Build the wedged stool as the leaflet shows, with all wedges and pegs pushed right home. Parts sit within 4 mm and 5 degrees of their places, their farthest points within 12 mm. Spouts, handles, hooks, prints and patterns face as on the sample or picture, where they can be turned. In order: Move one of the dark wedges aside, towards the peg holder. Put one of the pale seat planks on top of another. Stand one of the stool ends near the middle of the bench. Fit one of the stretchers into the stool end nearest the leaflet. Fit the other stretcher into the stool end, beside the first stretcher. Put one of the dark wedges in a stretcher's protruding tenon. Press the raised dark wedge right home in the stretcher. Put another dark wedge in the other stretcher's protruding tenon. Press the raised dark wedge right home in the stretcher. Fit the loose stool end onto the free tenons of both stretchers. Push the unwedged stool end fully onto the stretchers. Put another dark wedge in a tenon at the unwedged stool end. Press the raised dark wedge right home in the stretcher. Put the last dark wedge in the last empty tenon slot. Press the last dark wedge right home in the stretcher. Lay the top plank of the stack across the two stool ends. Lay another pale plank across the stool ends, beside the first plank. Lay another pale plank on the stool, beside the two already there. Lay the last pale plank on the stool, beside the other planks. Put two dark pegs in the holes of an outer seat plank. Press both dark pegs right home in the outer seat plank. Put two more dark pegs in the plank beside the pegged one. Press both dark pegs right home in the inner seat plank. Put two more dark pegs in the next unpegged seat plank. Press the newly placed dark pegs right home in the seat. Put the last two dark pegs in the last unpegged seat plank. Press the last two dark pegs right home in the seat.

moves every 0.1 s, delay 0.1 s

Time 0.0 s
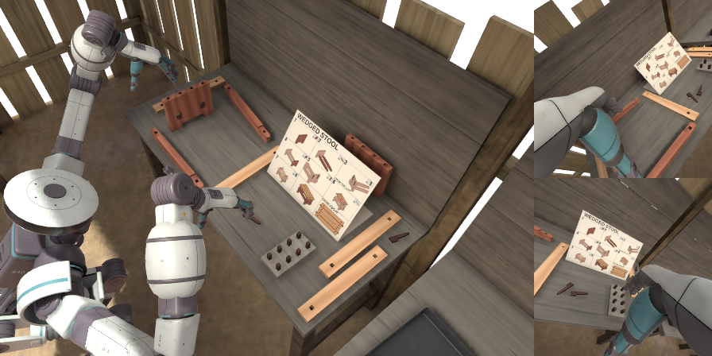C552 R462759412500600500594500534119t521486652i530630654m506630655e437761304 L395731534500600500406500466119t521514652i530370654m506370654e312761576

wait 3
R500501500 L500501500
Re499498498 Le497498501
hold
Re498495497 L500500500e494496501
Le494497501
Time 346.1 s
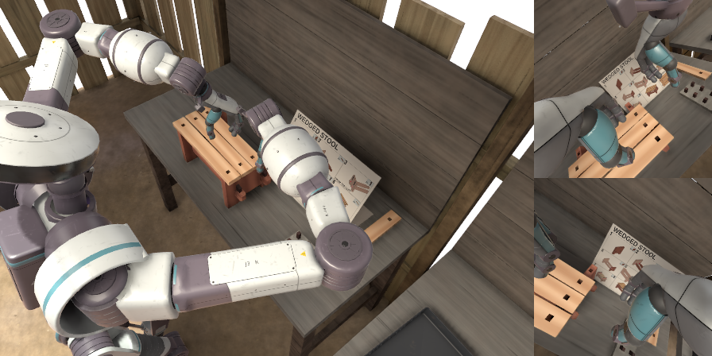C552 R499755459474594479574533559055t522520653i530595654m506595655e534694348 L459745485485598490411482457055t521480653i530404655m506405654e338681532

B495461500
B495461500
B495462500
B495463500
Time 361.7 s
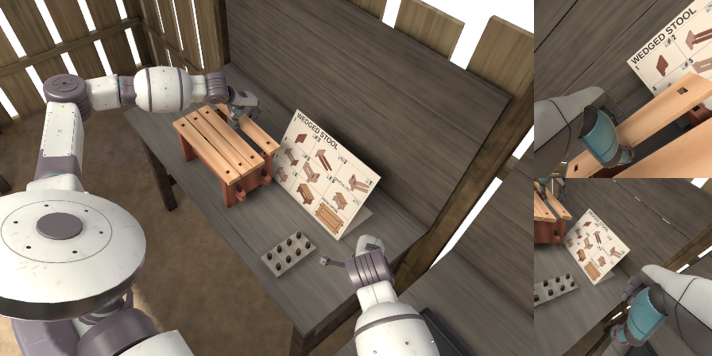C552 R558755370501600500545500589055t522520653i530595654m506595655e558698231 L474775531491599510422499438046t521477653i530410654m506410654e350698476

L500509498501499500500
L500510499
L501508499501500500500
L501505500
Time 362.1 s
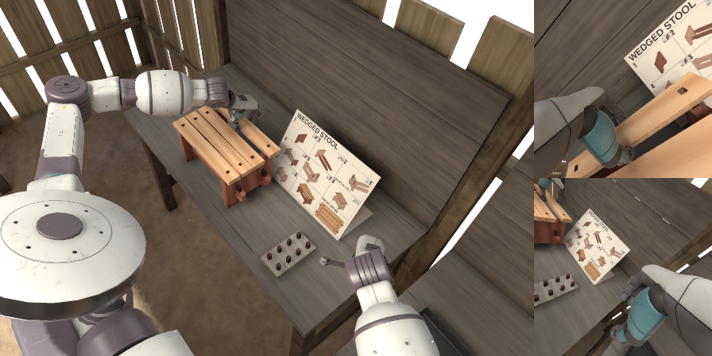C552 R558755370501600500545500589055t522520653i530595654m506595655e558698231 L474779531491599511422500437046t521477653i530410654m506410654e350699476

L501504499t501484497i500510498m500506498
L501501500t500495500i500504500m500502500
L501500501t500501500i500499500m500499500
hold
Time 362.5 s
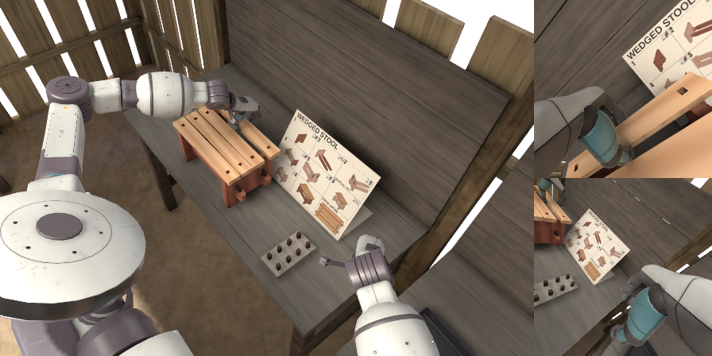C552 R558755370501600500545500589055t522520653i530595654m506595655e558698231 L474780531491599511422500437047t521478653i530410654m506409654e351700476

Li500499500m500499500
Lt501500500i500499500m500499500
Lt500502500i500497500m500497500
L500500500499500500500
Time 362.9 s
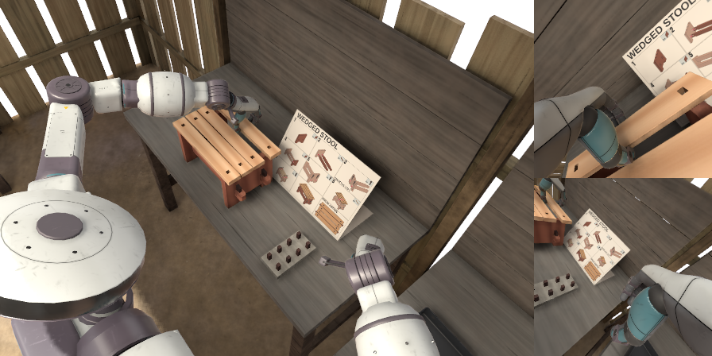C552 R558755370501600500545500589055t522520653i530595654m506595655e558698231 L475780531491599511422500437052t521480653i530407655m506407654e351700476

L501499501497500501500
L502498502495500503500t500501500i500499500m500499500
L503497504491499505500t500499500
L504497504487499507500i500499500e526493506
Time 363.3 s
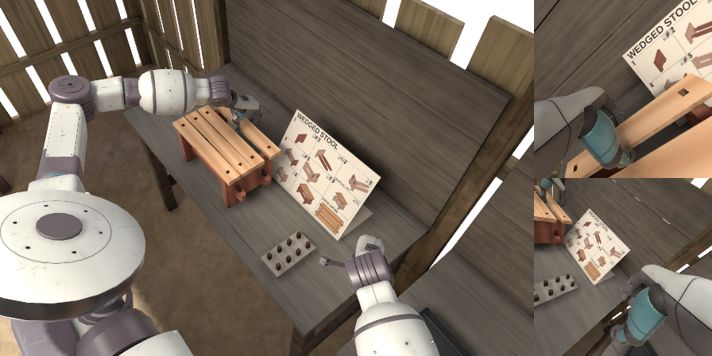C552 R558755370501600500545500589055t522520653i530595654m506595655e558698231 L475780531488599506422495437055t521481653i530406655m505405654e353700476

L505496505484499509500
L505495504484499509500
L502496502487499507500
L498497499492499505500
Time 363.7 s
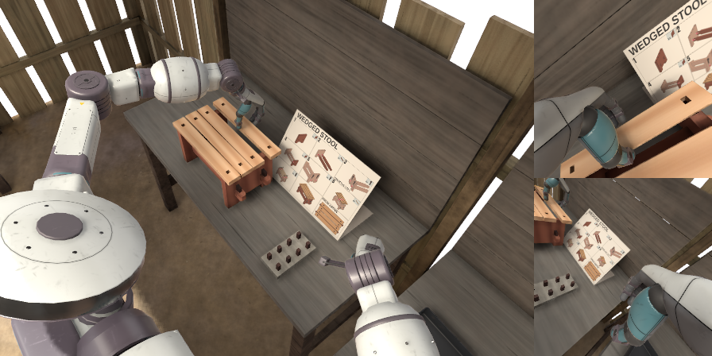C552 R558755370501600500545500589055t522520653i530595654m506595655e558698231 L476778532477596484425472440055t521480653i530405655m505405654e365698479

L494498496496500503500
L492499494
L491500493
L491500493
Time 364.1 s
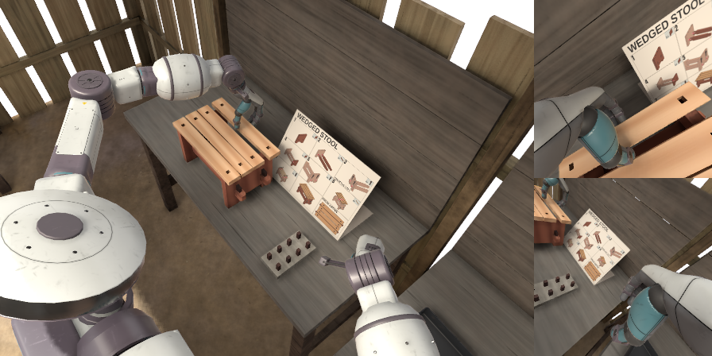C552 R558755370501600500545500589055t522520653i530595654m506595655e558698231 L474777530473594478426466442055t521480653i530404655m505404654e367698479

L494500495
L496500497
Lm501500500
hold
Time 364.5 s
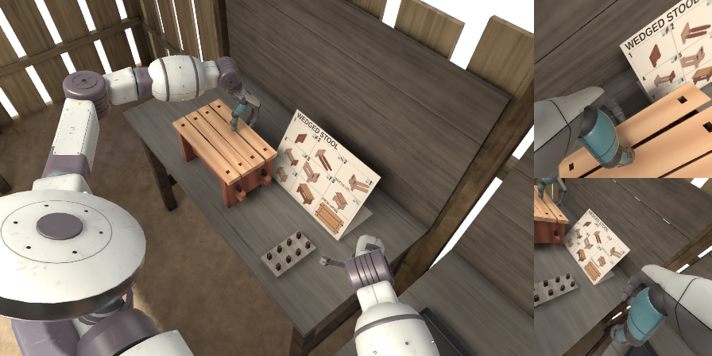C552 R558755370501600500545500589055t522520653i530595654m506595655e558698231 L471777528473594479426466442055t521480653i530404655m506404654e363698479

hold
L501498501
L502495502m499500500
L503488502
L503481502
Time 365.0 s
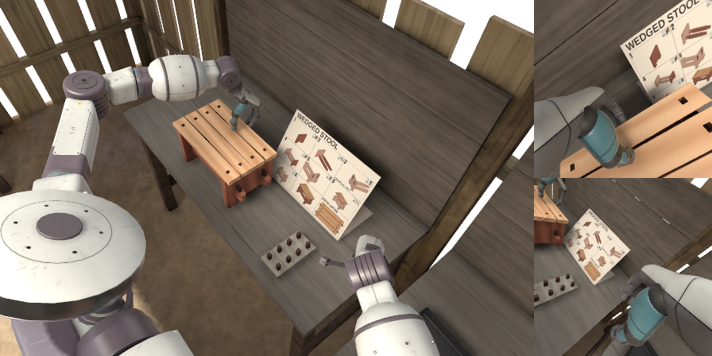C552 R558755370501600500545500589055t522520653i530595654m506595655e558698231 L472776529473594478426466442055t521480653i530405655m506404654e364697479

L503471502e501489500
L502466502e501487500
L502465502e501488500
L501470501e501491500
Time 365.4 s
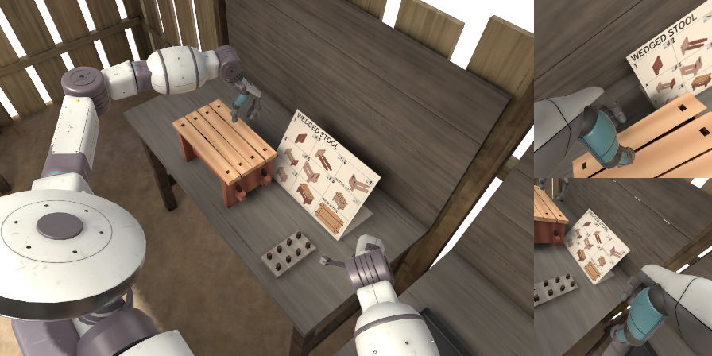C552 R558755370501600500545500589055t522520653i530595654m506595655e558698231 L473765530474594479426466442055t521480653i530405655m505404654e364693479

L500478500e500493500
L500486500
L499495500
hold
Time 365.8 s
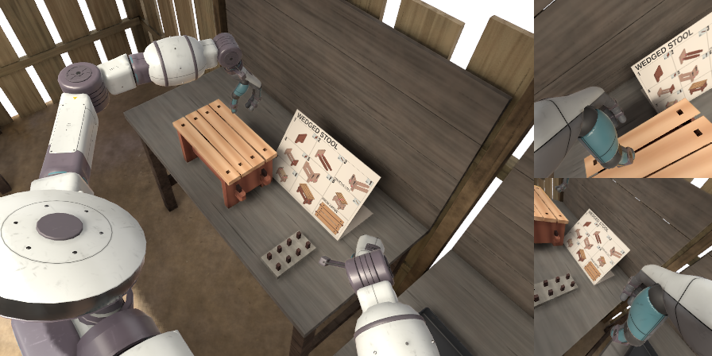C552 R558755370501600500545500589055t522520653i530595654m506595655e558698231 L473756530473594479426466442055t521480653i530405655m505404654e364690479

hold
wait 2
B500503500
B500507500
L500500501 B500513500
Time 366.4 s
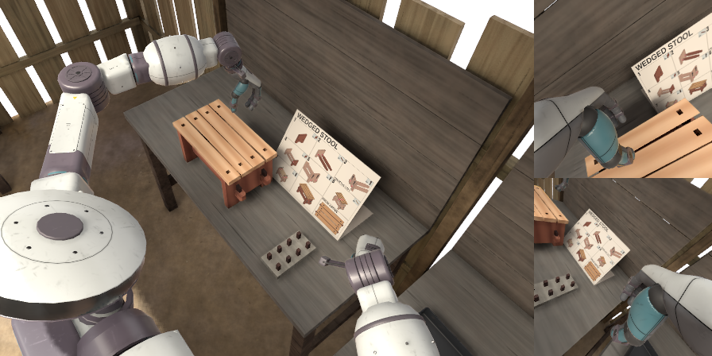C552 R558755370501600500545500589055t522520653i530595654m506595655e558698232 L473755530473594479426466442055t521480653i530405655m505404654e364690479

B500518500
B500523500
B500527500
B500530500
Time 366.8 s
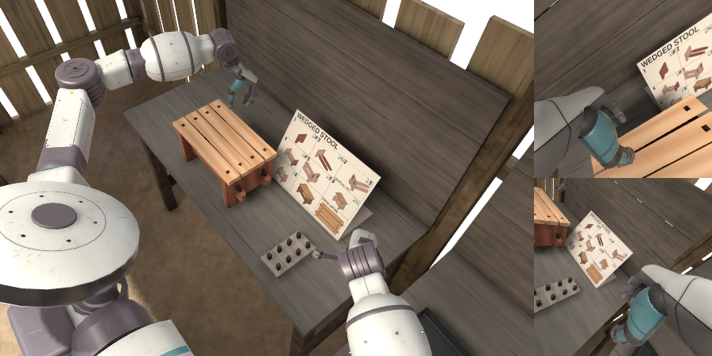C552 R554755375501600500545500589055t522520653i530595654m506595655e553698237 L468755536473594479426466442055t521480653i530405655m505404654e359690485

B500533500
B500535500
B501537500
B501537500
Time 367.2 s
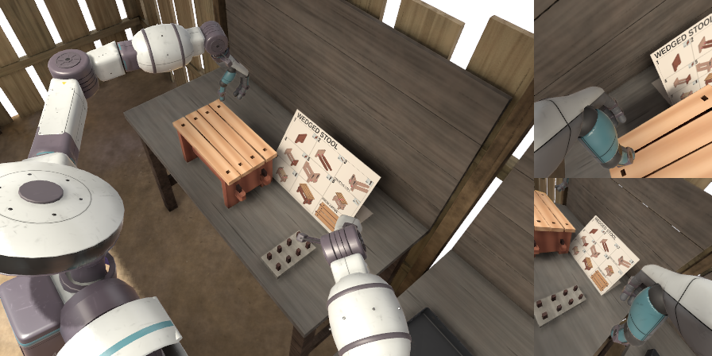C552 R545755386501600500545500589055t522520653i530595654m506595655e545698248 L460755546473594479426466442055t521480653i530405655m505404654e351690495

B500537500
B500536500
B500534500
B500532500
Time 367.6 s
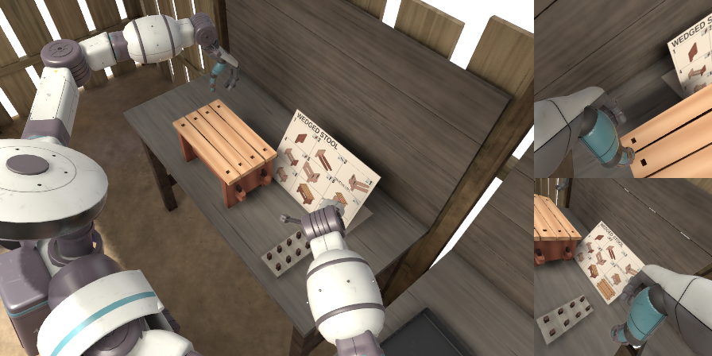C552 R535755399501600500545500589055t522520653i530595654m506595655e535698261 L450755559473594478426466442055t521480653i530405655m505404654e341690508

B500529499
B500525499
B500521500
B500516501
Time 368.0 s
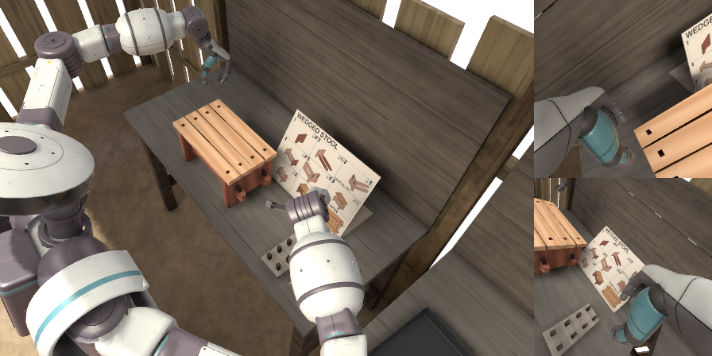C552 R527755409501600500546500589055t522520653i530595654m506595655e527698270 L442755569473594478426466442055t521480653i530405655m505404654e334690518

B500511500
hold
hold
hold
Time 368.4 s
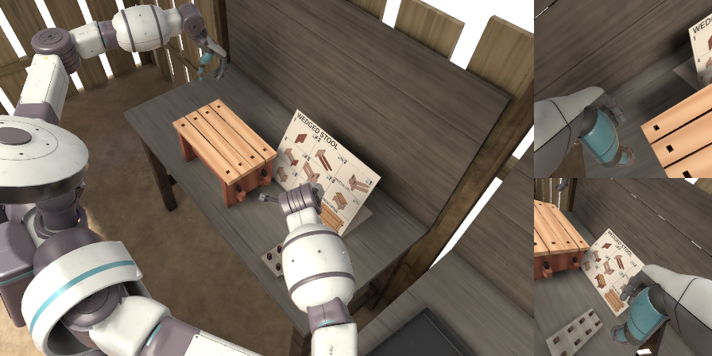C552 R524755413501600500546500589055t522520653i530595654m506595655e524698275 L439755573474594478426466442055t521480653i530405655m505404654e330690522

hold
hold
hold
hold
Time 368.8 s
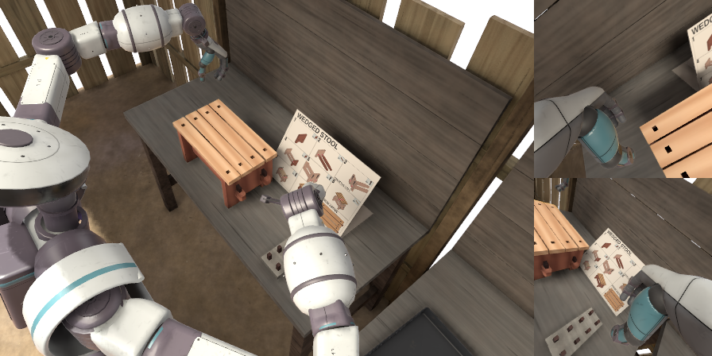C552 R525755412501600500546500589055t522520653i530595654m506595655e524698274 L440755573473594479426466442055t521480653i530405655m505404654e331690522

Lt500504501i499494501m500507497
Lt500515502i497482502m501522484
Lt500526500i494475500m502536462
Lt500527498i493475497m502529453
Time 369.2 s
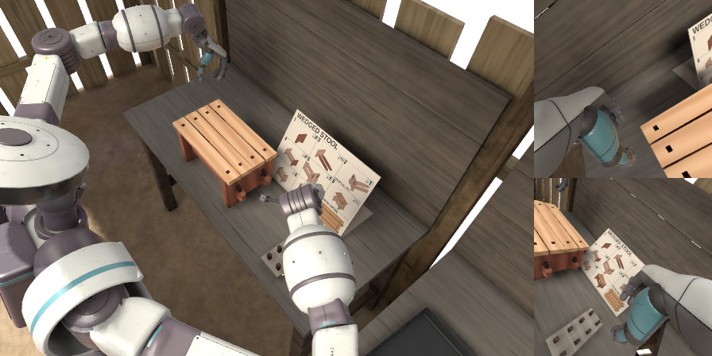C552 R524755412501600500546500589055t522520653i530595654m506595655e524698274 L439755573473594479426466442060t521486654i528396656m506415648e330690522

Lt500518497m502515464
Li498493498m501505482
Lm501503491
Lm500500494
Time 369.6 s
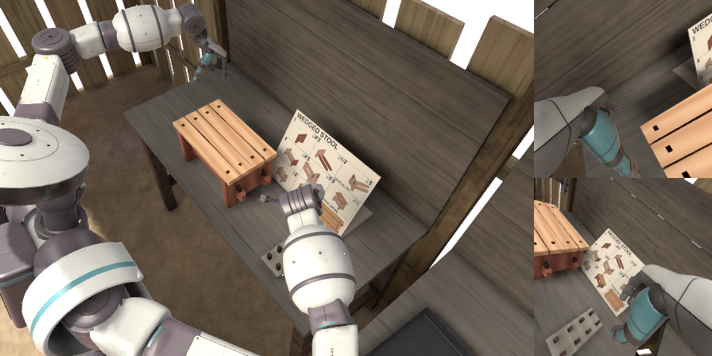C552 R524755412501600500546500589055t522520653i530595654m506595655e524698274 L439755573473594479426466442085t521513652i522371653m508445599e330690522

Ri500501501
Rt500496501i499507502m500494497
Rt499485502i496518502m501474483
Rt500474500i494526499m502466464
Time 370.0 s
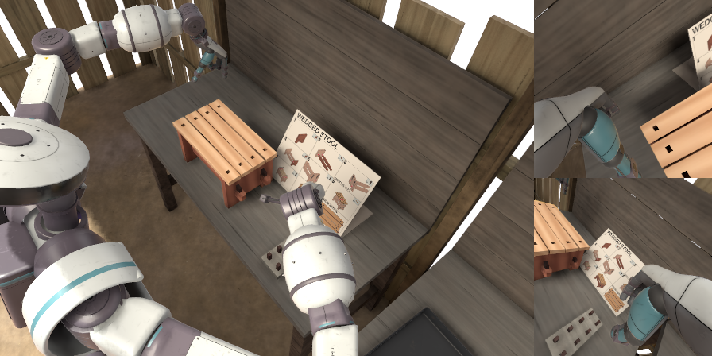C552 R524755412501600500546500589056t522519654i530598655m506593654e524698274 L439755573473594479426466442085t521514652i522371653m508445593e330690522

Rt500473497i493525496m502470450
Rt500482497m502488464
Rm501496483
Rm500498492
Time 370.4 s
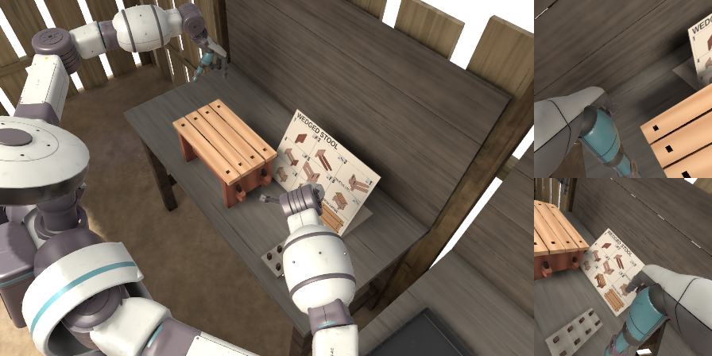C552 R524755412501600500546500589082t521489653i522628653m508555602e524698274 L439755573473594479426466442085t521514652i522371653m508445593e330690522

Rm500499494
hold
hold
hold
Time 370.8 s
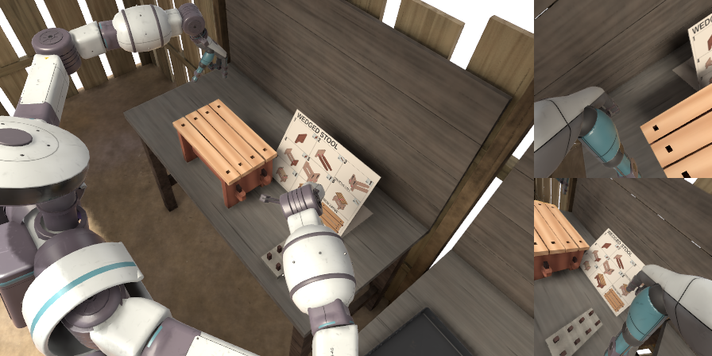C552 R524755412501600500546500589085t521486652i521629653m508554593e524698274 L439755573473594479426466442085t521514652i522371653m508445593e330690522

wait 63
R499503500500498500500t500506501i500492502 L503500495500502500500t501494501i500502500
R498508499500495499500t500510501i500488502 L507500488500504499500t501491501i500505501
R497515498500492498500t500512501i500487501 L513500478500506498500t500489501i499507502
R496521498501489497500t500511500i500489500 L518499469500509498500t500490500i500509501
